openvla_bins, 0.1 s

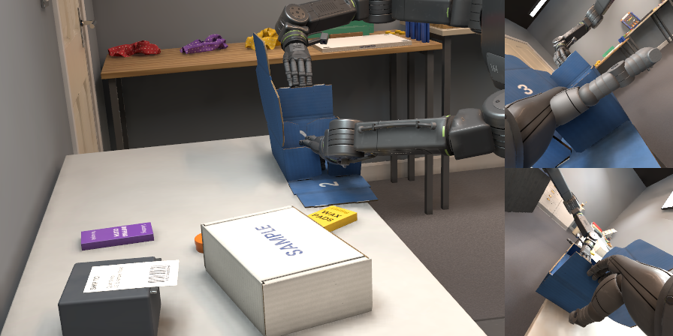R 123 -181 1717, 7 100 2, 1 2 -100, 66, tips 13 0 104, 18 79 106, 3 79 105, -11 79 102, -23 79 90. L 161 5 1533, -1 71 71, 21 69 -69, 40, tips 103 -2 27, 18 -52 105, 3 -56 106, -15 -122 82, -34 -103 72. Base. Camera 1270, -7 -95 -29

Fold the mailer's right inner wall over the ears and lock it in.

128 133 122 130 128 128 210 128 128 128 128 128 128 128 128 128 128 128 128 128 128 128 128 128 128 128 128 128 129 128 129 128 128 128 128 128 128 128 128 128 128 128 128 128 128 128 128
